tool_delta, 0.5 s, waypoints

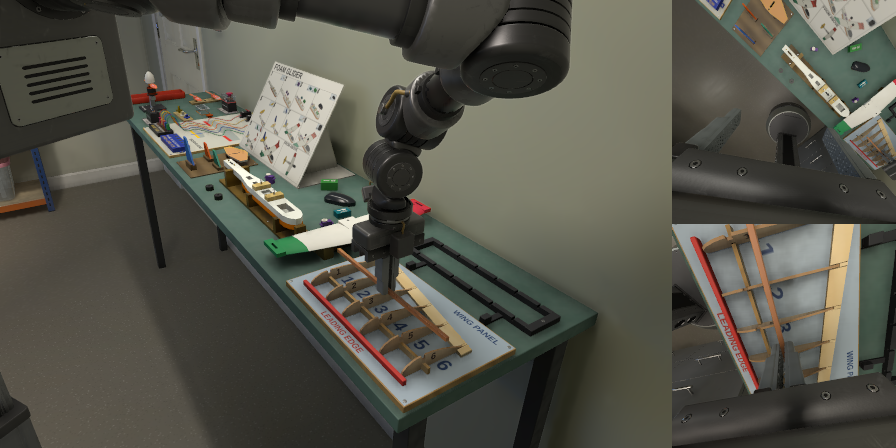R 84 475 690, 1 100 0, 85 -1 52, 5. L -341 95 1203, 0 100 0, 88 0 -47, 110. Base. Camera 548, 0 46 89, 100 0 0

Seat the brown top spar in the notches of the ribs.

R500470518500500502495 L500500500500501500500 B501500500
